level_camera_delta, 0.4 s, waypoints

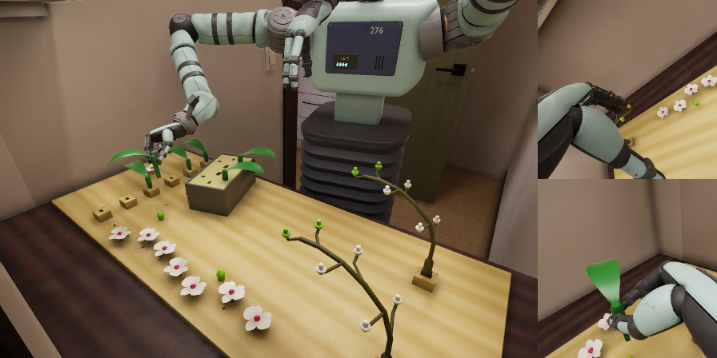R -284 302 647, -2 51 -86, -100 3 4, 2, tips 14 28 104, 13 48 106, 6 38 53. L 50 97 526, 0 100 0, 41 0 91, 81, tips 13 10 103, 18 -89 104, 3 -89 105. Base. Camera 474, -1 49 87, 100 3 0

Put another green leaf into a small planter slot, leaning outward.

R587502516500449504498t501510497i502489496m500500500 L500500500 B500500500
